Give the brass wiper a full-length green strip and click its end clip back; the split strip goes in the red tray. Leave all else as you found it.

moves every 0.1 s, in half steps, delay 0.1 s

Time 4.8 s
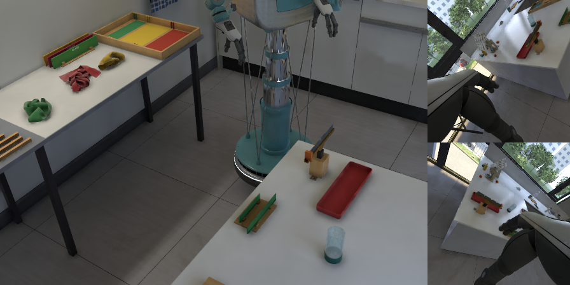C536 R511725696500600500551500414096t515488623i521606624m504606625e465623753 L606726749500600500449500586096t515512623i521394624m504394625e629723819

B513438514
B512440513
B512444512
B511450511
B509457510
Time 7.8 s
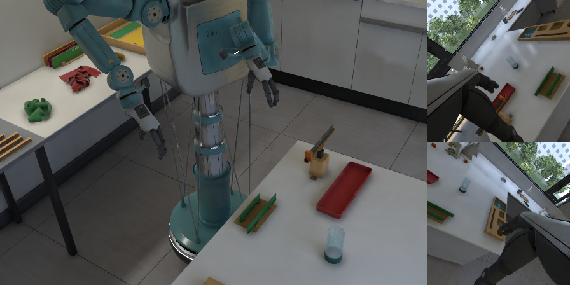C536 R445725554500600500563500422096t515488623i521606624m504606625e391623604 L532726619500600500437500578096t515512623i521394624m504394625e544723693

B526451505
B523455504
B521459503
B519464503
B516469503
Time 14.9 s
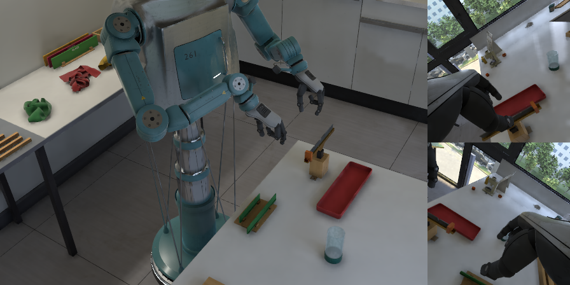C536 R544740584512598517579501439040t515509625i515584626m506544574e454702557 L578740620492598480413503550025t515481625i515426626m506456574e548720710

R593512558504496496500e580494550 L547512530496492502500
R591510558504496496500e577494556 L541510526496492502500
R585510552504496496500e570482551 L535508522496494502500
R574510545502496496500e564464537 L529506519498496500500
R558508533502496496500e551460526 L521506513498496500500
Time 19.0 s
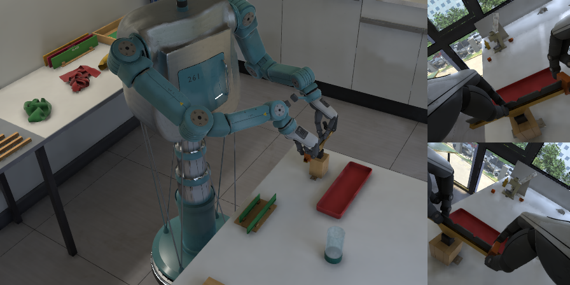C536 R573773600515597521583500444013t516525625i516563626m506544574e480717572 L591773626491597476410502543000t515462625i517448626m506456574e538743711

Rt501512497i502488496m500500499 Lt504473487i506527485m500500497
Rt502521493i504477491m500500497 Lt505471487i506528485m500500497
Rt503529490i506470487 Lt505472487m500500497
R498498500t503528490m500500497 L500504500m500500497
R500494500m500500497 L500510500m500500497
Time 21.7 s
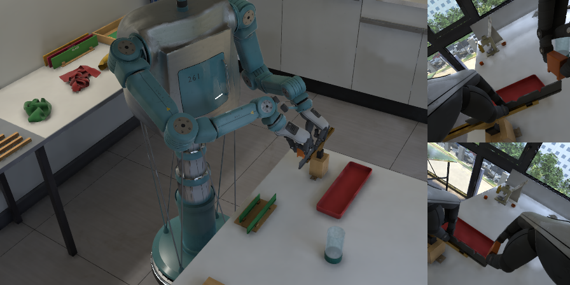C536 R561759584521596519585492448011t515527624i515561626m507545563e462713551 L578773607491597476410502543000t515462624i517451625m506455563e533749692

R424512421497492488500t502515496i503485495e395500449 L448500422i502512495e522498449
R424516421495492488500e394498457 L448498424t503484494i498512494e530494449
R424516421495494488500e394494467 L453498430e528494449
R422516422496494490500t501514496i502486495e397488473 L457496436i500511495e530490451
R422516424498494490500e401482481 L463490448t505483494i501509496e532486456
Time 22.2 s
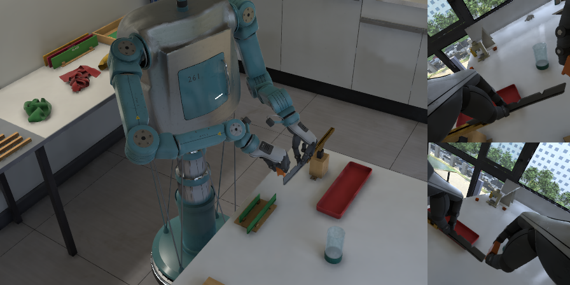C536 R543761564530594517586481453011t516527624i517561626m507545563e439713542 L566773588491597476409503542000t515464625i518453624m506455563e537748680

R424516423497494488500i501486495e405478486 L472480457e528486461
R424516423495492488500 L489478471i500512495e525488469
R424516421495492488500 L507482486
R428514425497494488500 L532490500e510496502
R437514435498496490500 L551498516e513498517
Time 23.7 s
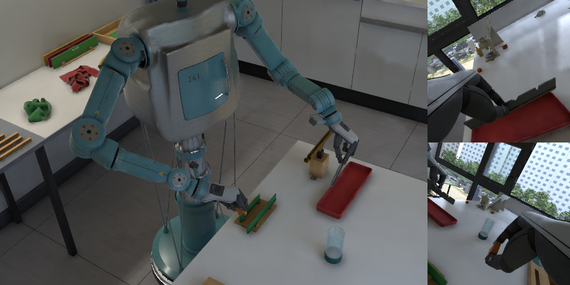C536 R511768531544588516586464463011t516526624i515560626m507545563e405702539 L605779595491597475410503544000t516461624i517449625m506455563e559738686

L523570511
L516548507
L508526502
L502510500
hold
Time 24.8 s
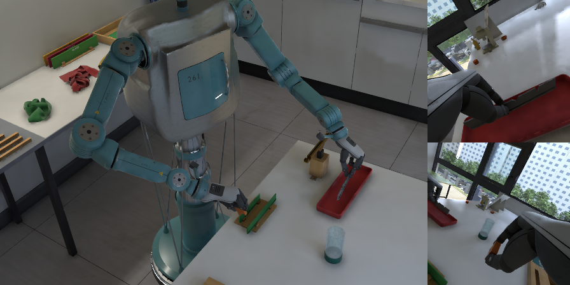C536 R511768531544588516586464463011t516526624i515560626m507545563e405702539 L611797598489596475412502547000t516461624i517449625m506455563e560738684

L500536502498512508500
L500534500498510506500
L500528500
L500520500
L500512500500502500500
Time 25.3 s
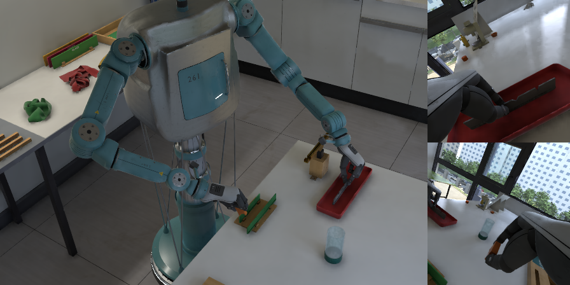C536 R511768531544588516586464463011t516526624i515560626m507545563e405702539 L611806598482595475416498554000t516461624i517449625m506455563e562737682

hold
hold
hold
Lt502493498i501507498
Lt499500500i500501500
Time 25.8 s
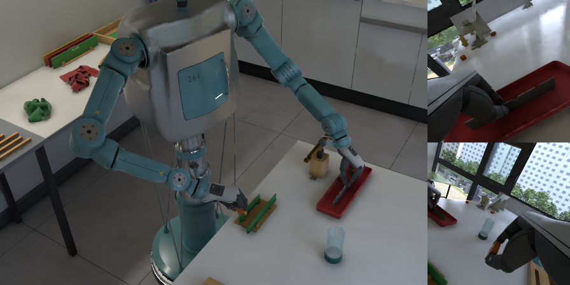C536 R511768531544588516586464463011t516526624i515560626m507545563e405702539 L611807598482595475416499555000t516461624i517449625m506455563e562736681

Lt500501500i500499500
Lt501501500i500499500
Lt501502500i500498500
Lt501502500i500497500
Lt500509500i498486501m500501504
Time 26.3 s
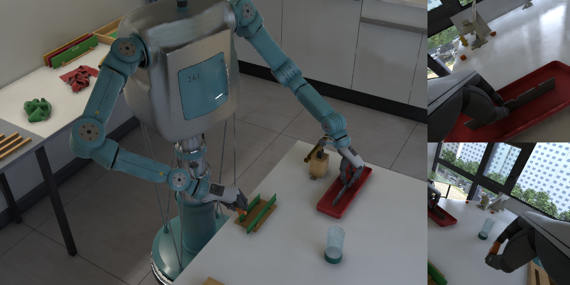C536 R511768531544588516586464463011t516526624i515560626m507545563e405702539 L611807598482595475416499555000t516464624i517447626m506455563e562736681

Lt499512500i498483501
Lt499509500i499488500m500501508
Lt500504500m500500505
Lm500499504
Li500500499m500500502
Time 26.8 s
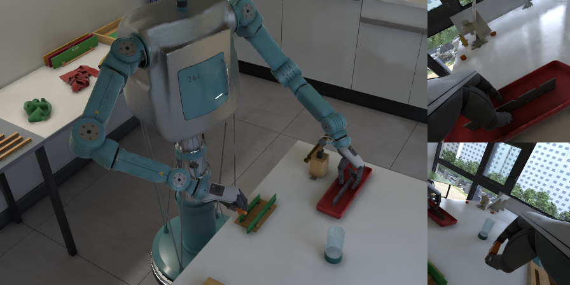C536 R511768531544588516586464463011t516526624i515560626m507545563e405702539 L611807598482595475416499555016t515475624i515431626m506456570e562736681

Lm500500502
Lm500500502
L500498500m500500502
hold
L500492502
L500482500m500500501
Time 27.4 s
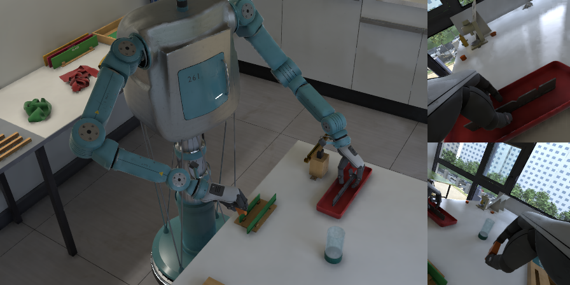C536 R511768531544588516586464463011t516526624i515560626m507545563e405702539 L611806598482595475416499555016t515475625i515431625m506456574e562736682

L500464500
L500442500500498500500
L500422500
L500406500500498500500
L498400498500498498500
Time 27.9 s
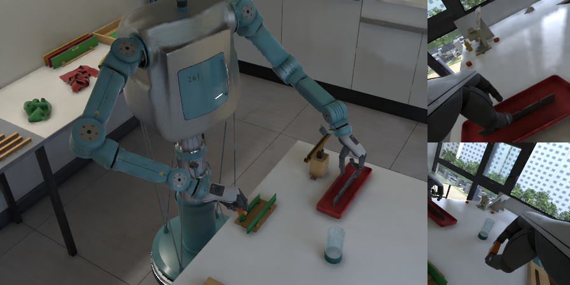C536 R511768531544588516586464463011t516526624i515560626m507545563e405702539 L610792598483595475416499554016t515475625i515431625m506457574e564735686

L496400498502496498500
L482412493
L459428482500498500500e508494498
L437452473500496500500e495506488
L420474466
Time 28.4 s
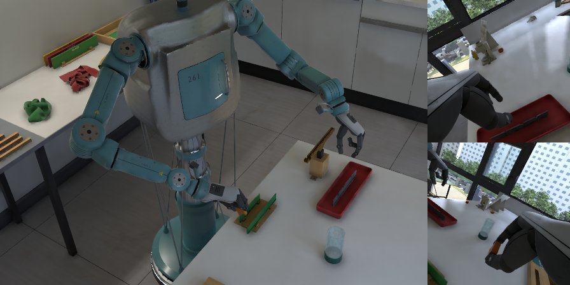C536 R511768531544588516586464463011t516526624i515560626m507545563e405702539 L602768595485596475414500551016t515475625i515431625m506457574e567733689

L408490462500498498500
L404498460502498498500
L402502461502498500500
L402500459500498500500
L402500461500496498500
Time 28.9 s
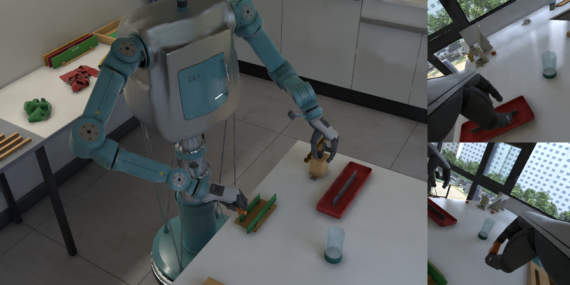C536 R511768531544588516586464463011t516526624i515560626m507545563e405702539 L577766584487596475413501549016t515475625i515431625m506457574e557740679

L402500461
L402506459500498500500e454516454
L404514458500498500500e456510456
L410530462502496498500e470504461
L418552468e469504469
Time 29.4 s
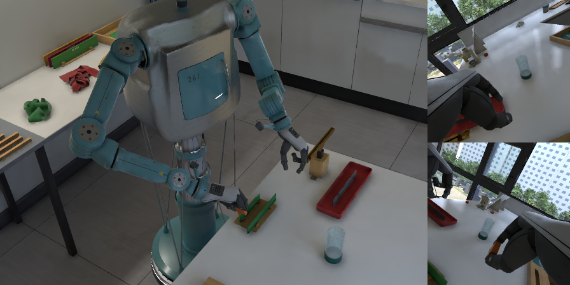C536 R511768531544588516586464463011t516526624i515560626m507545563e405702539 L554768574489596475411502546016t515475625i515431625m506457574e546744669

L431570473500498498500e459510478
L441582477500498500500e455510484
L451582482500496500500e459508486
L461574484
L469558487
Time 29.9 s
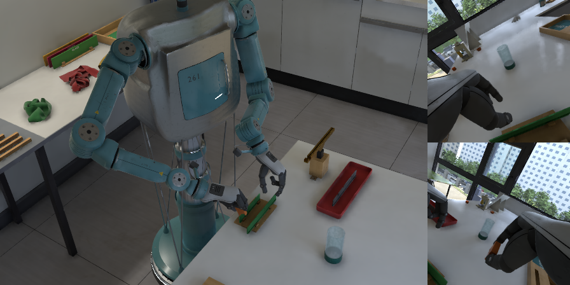C536 R511768531544588516586464463011t516526624i515560626m507545563e405702539 L537788568491597476410502543016t515475625i515431625m506457574e536746663

L478540491500500500500
L488522497
L496508498
L500502500
hold
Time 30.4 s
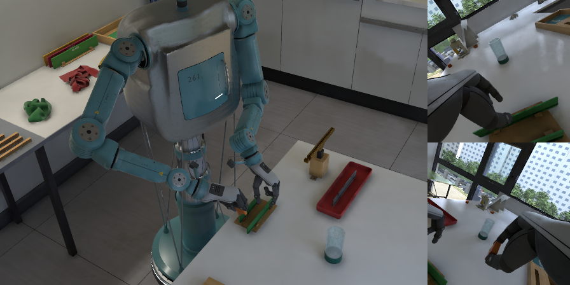C536 R511768531544588516586464463011t516526624i515560626m507545563e405702539 L533796566491597475410502543016t515475625i515431625m506457574e531746661

hold
L498504500t500495500i500504500
L496512500
L492520500t500495500
L488528499t500495500i500504500
L490530498i500504500
L494530500t500495500i500504500
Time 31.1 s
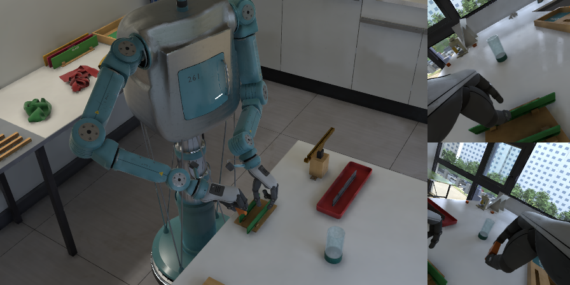C536 R511768531544588516586464463011t516526624i515560626m507545563e405702539 L531800566491597476410502543007t516468625i516436625m506456574e529746660

L496526500t499495500i500504500
L498518500t499495500i500504500
L500508500t499495500i500504500
Lt500495500i500505500
Lt500495500i500505500
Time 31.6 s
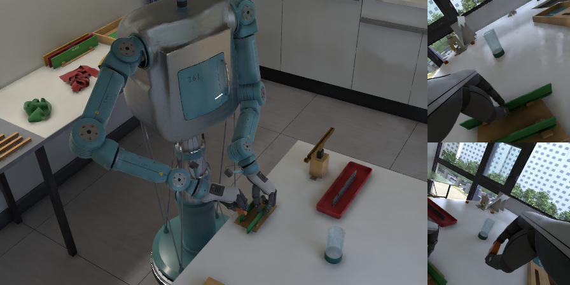C536 R511768531544588516586464463011t516526624i515560626m507545563e405702539 L531805566491597476410502543000t515461625i516442625m506456574e528746660

Li500505500
Lt500497499i500502499
Lt501493498i501505498m500500498
Lt501490497i501507497m500500497
Lt501491497m500500497
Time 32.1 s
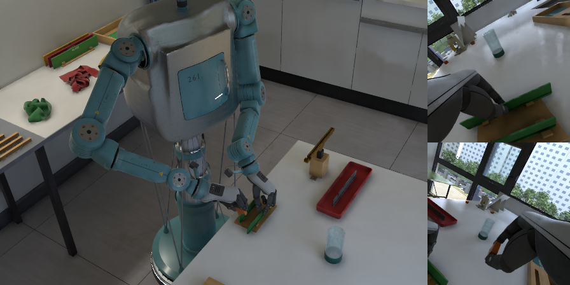C536 R511768531544588516586464463011t516526624i515560626m507545563e405702539 L531805566491597476410502543000t515459625i516445626m506456573e528746660

L500498500i502508497m500500497
L500488500m500500497
L500474500i501508497m500500497
L500456500m500500497
L500438500e512498503
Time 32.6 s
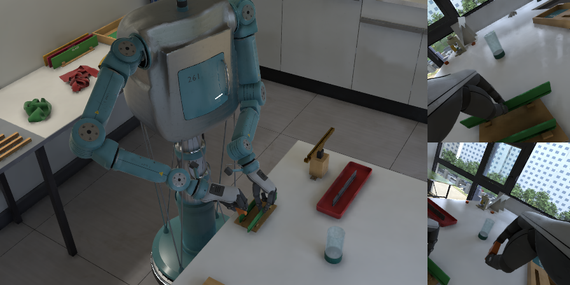C536 R511768531544588516586464463011t516526624i515560626m507545563e405702539 L531801566491597475410503543000t515458625i516445625m506456569e528746660

L500418500500500498500m500500497e516496499
L502402500e514496495
L504394502498500500500m500500497e514496491
Rt500514497 L512398503e518494489
L535414512
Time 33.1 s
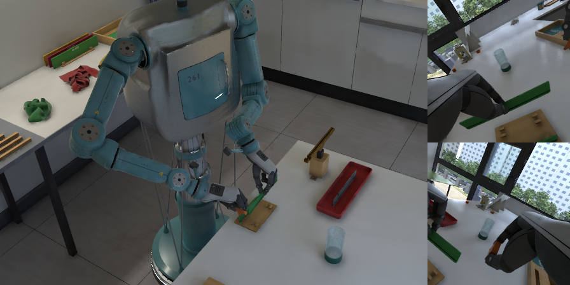C536 R511768531544588516586464463011t516526624i515560626m507545563e405702539 L531777566491596474410504543000t515458625i516445625m506456565e533745659

L561434523m500499498
L582462532500500500500
L590486536498502498500e558494543
L584500534e562490547
L570506531e550490542
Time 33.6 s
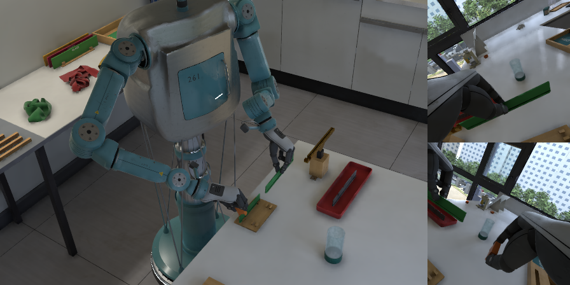C536 R511768531544588516586464463012t515526625i515560625m507545563e405702539 L550765574492596473410504544000t515458625i516445625m506455563e546743667

L545512524e530494535
L523518519
L511512512
hold
hold
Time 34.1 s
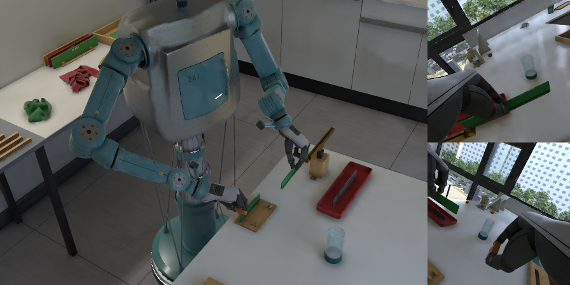C536 R511768531544588516586464463012t515526625i515560625m507545563e405702539 L559768579492596473410505544000t515458625i516445625m506455563e550743673

hold
L498504502496500498500
L496506504494502494500
L496506504492502492500
L496506504492502492500
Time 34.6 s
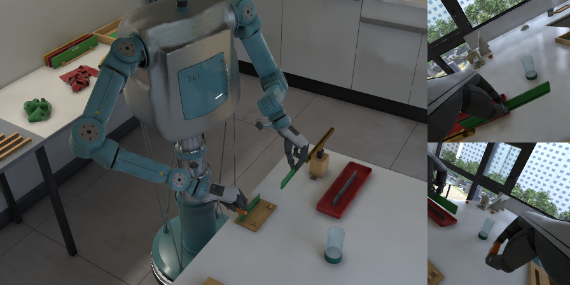C536 R511768531544588516586464463012t515526625i515560625m507545563e405702539 L558769579495595470411509544000t515458625i516445625m506455563e549743676

L498508504
L500508504
Rt502514496 L500506506
L500504508
L500502510
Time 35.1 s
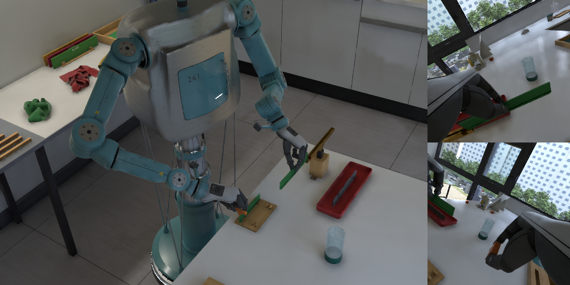C536 R511768531544588516586464463011t515526624i515560625m507545563e405702539 L558771581496595468411512545000t515458625i516445625m506455563e549744679

L498502510
L498502508
L500502506
L500502504
hold
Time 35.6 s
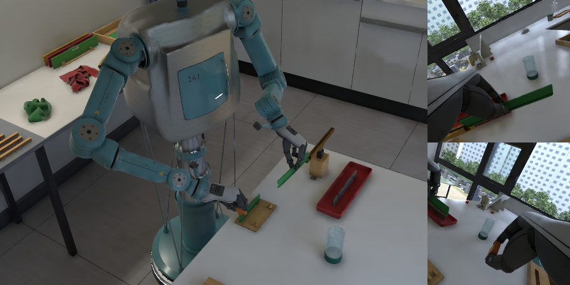C536 R511768531544588516586464463011t515526624i515560625m507545563e405702539 L558771583496595468411512545000t515458625i516445625m506455563e549744681

hold
hold
L504502500502500508500
L510502498505500516500
L510502500505500512500
L506502504502502506500
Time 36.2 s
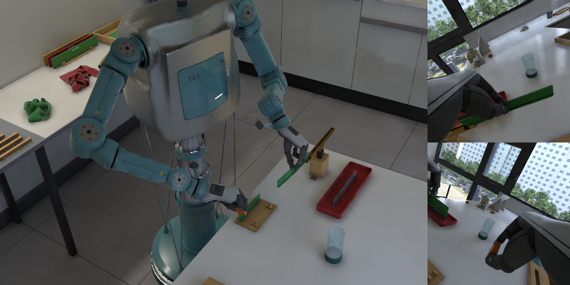C536 R511768531544588516586464463011t515526624i515560625m507545563e405702539 L559771583490595470411505545000t515458625i516445625m506455563e550743680

L506500506
L506500508
L506500508
L504500506500500498500
hold
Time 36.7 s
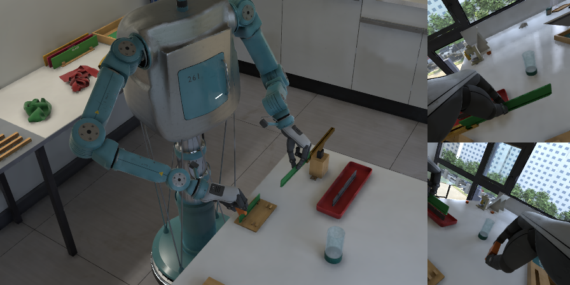C536 R511768531544588516586464463011t515526624i515560625m507545563e405702539 L560772584488595470411503546000t515458625i516445625m506455563e551743682

L500500502
hold
hold
R508498510500502502500t503517495i503484494 L506500508502500500500t502489496i502510496m500500501
R519496519502502504500t503525492i504477490 L515500519t503482493i503517493
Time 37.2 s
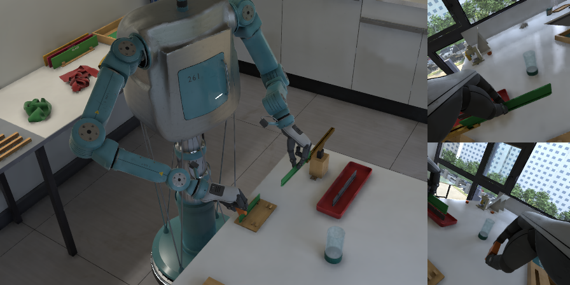C536 R511768531544588516586464463011t515526624i515560625m507545563e405702539 L561772585489595471411504546000t515458625i516445625m506455563e551743682

R536492534506504508500t503526492i505476490 L526502533504500498500t504476489i505523489
R550490548509504512500 L532504543504500496500t504476489e524486537
R565490561511506514500 L539502552504500496500
R573488569513508515500 L545502560m500500499
R576486575513508515500e584512498 L549502568
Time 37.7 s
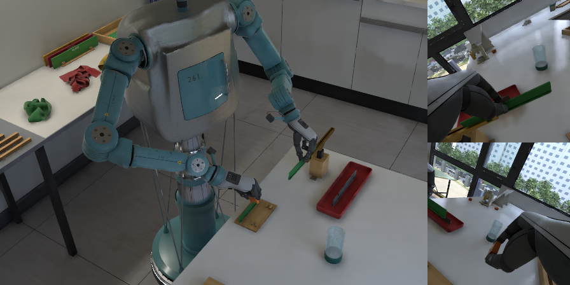C536 R524766543537591521587475457011t516527624i515560625m507545562e414704537 L568772595491596473411505546000t515457624i516446625m507455563e556740691

R578484574513508515500e592508502 L552502574
R578486574513508515500e596508507 L552502574
R578486574513508515500e599506515 L550502574
R575488573513508515500e601504521 L549502572
R575486571511508516500e599500529 L545502566
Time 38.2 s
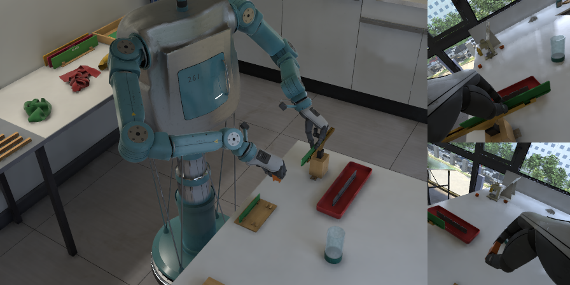C536 R544762563525592530586494449011t516527624i515560625m507545562e439707539 L581772613491596473411505546000t516457624i516446625m507455563e562731710

R567488565511506514500e590498532 L537502552
R557488555509506512500e576494532 L528500539
R540496540506504508500 L519500527502498500500
R527496525504502504500 L515500519
R513498511 L509500512
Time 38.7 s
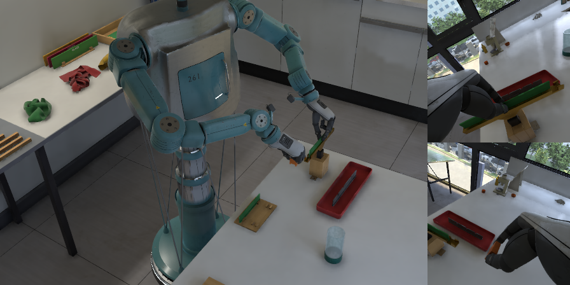C536 R558760578517592536583507444011t516527624i515560625m507545562e461706547 L589772624492596474411505546000t516457624i516446625m507455563e566721721

hold
R500500502500500500500
R500500502
Rt502524492i504477490 Lt501482492i503518492
R504502506t502522493i504479492 L502500502t500494498i501506498
R509504512502500500500t502520494i501480492 L500500500t500501500i498500500
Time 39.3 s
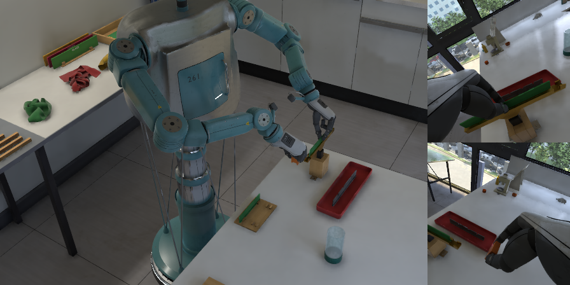C536 R559760579516591537583508444011t516527624i518560626m507545562e463706548 L589772624491596474411504546000t516457624i519446625m507455563e566720722

R515508519504500500500t505519495 Lt499501500i494499500
R521510525506498500500t506518495i499481493 L498498500t500502500i498498500
R528514535510498500500t506518495i500482493 L498488500t500502499i499498499
R532518541512498499500t505518495 L500476502t500507499i499494499m500500502
R534520544510498498500t503517495i502483494 L508464510t499512500i498490500
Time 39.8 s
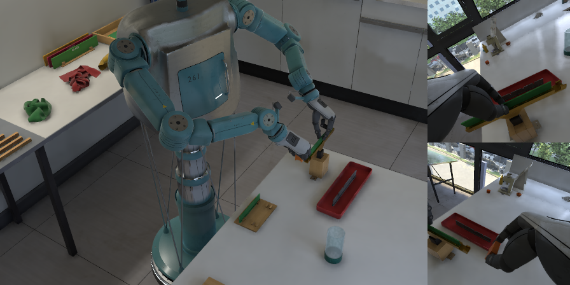C536 R565763586516589543583512446011t517527624i516561626m507545562e469709554 L589771624492596474411504545000t516460624i516443625m507455563e567719722

R534518542510498498500e532508533 L517460523i499492500m500501507
R528514537t501517495 L526466539i499497500m500501504
R521510529504500500500 L530476549m500501507
R515508523 L526482541m500500505e519424529
R511504514 L519488527m500500505
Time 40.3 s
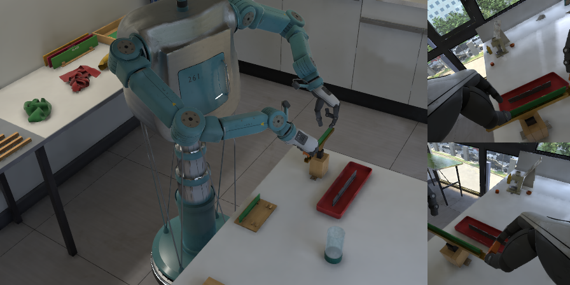C536 R572766595516586549584514448011t518527624i516561626m507545562e475711560 L594763632492596474411505545011t515471624i515434625m507456569e571706728

R504502506 L511494514
hold
R500500500 L500500500
Rt500516496
R502502500
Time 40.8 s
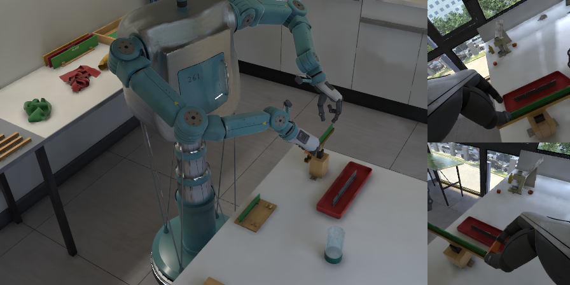C536 R573767597516586549584514447011t518527624i516561626m507545562e476711562 L596761636492596474411505545011t515472624i515435625m507457574e573698731

R504508502496494496500
R506514504494488492500
R504516502
R502512502498498496500
R500508502
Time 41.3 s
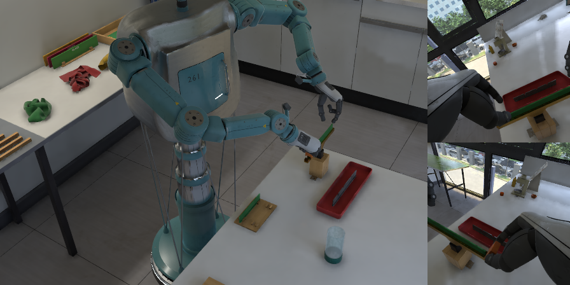C536 R574770598516587547587510452011t517527624i516560626m507545562e477712563 L596761636492596474411505545011t515472624i515435625m507457574e573699731

R498504502
R496504500498500498500
R496504500496502494500
R494504504491504488500
R492504504489506484500
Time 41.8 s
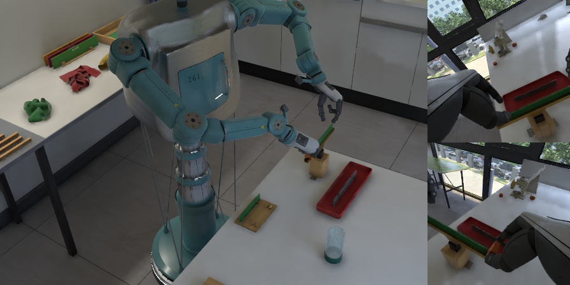C536 R574771598522588543587503450011t517527624i516560626m507545562e474715564 L596761636492596474411505545011t515472624i515435625m507457574e573699731

R494502504491504486500
R496502500
R498502498498500498500
R500502498496500502500
R500500502490500506500
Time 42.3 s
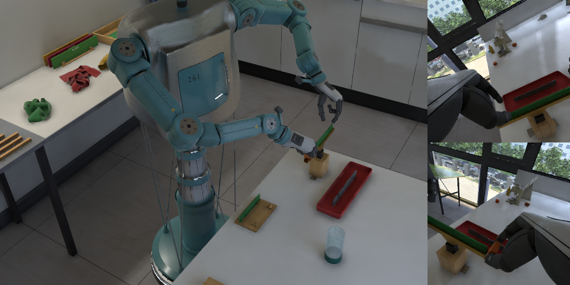C536 R573772598527588538586496449011t517526624i516560626m507545562e472718564 L596761636492596474411505545011t515472624i515435625m507457574e573699731

R502500504482500511500
R504502506479500515500e533476516
R506502508479500515500
R506504508481500513500
R504506506486500511500
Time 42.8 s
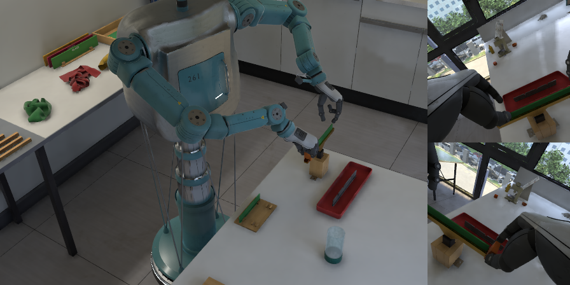C536 R573772599518595524586497449011t517526624i516560626m507545562e478714567 L596761636492596474411505545011t515472624i515435625m507457574e573699731

R502504504492500506500
hold
hold
R500504500500504498500t500520494i502481492
R500506500500508498500t501528490i504473488
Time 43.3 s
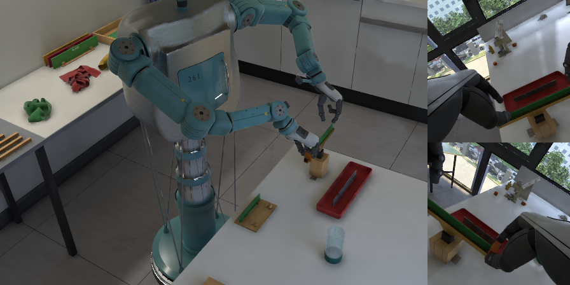C536 R574773599515597519586497448011t517527624i516560626m507545562e481713570 L596761636492596474411505545011t515472624i515435625m507457574e573699731

R500512500500506500500t502529489i505472487
R500516500
R498522502
R500528502
R500532502e495522514
